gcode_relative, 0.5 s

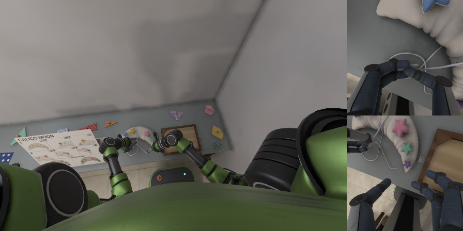R 314 77 122, 20 24 -95, 39 -91 -15, 57, tips 0 -39 145, 12 51 146, -12 20 146. L 360 275 26, 0 0 -100, 50 -87 0, 0, tips 0 5 129, 12 1 131, -12 1 131. Base. Head -8 62. Camera 95 -8 956, 46 -7 -88, -14 -99 0

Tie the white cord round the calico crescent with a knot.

T2 G91 G1 X0.0 Y0.0 Z0.0 A0.0 B0.0 C0.0 S46.5
T2 M100 (thumb) 0.0 13.2 6.8
T2 M100 (index) 0.0 -32.6 7.9
T2 M100 (middle) 0.0 -11.7 7.9
